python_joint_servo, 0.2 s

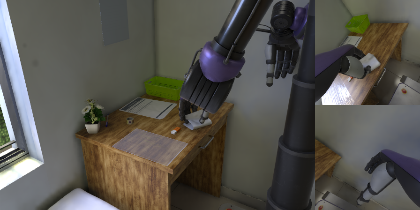R joints -39 1 -30 141 -57 -112 96, 205 -329 1017, 0 0 -100, 3 -100 0, 118, tips 16 -21 214, 37 123 219, 7 123 219, -22 124 213, -48 128 191. L joints 24 8 -77 85 2 -63 53, 470 -125 786, -14 4 -99, -88 46 14, 29, tips 34 -94 207, 37 -149 219, 7 -148 219, -22 -151 213, -48 -154 191. Torso joints 806. Camera -24 1036 1445, 50 -76 -41, -84 -54 -2
right.servo_j([-0.678, 0.010, -0.519, 2.452, -0.992, -1.951, 1.669])
right.gripper.move(0.118)
right.move_thumb(0.016, -0.021, 0.214)
right.move_index(0.037, 0.123, 0.219)
right.move_middle(0.007, 0.123, 0.219)
right.move_ring(-0.022, 0.124, 0.213)
right.move_little(-0.048, 0.128, 0.191)
left.servo_j([0.414, 0.134, -1.348, 1.486, 0.042, -1.106, 0.918])
left.gripper.move(0.029)
left.move_thumb(0.034, -0.094, 0.207)
left.move_index(0.037, -0.149, 0.219)
left.move_middle(0.007, -0.148, 0.219)
left.move_ring(-0.022, -0.151, 0.213)
left.move_little(-0.048, -0.154, 0.191)
torso.move(0.806)

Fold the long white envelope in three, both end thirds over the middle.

right.move_thumb(0.016, -0.022, 0.215)
right.move_index(0.037, 0.124, 0.220)
right.move_middle(0.007, 0.123, 0.220)
left.servo_j([0.416, 0.130, -1.347, 1.475, 0.054, -1.110, 0.912])
left.move_thumb(0.034, -0.095, 0.207)
left.move_index(0.037, -0.150, 0.219)
left.move_middle(0.007, -0.150, 0.219)
left.move_ring(-0.022, -0.150, 0.213)
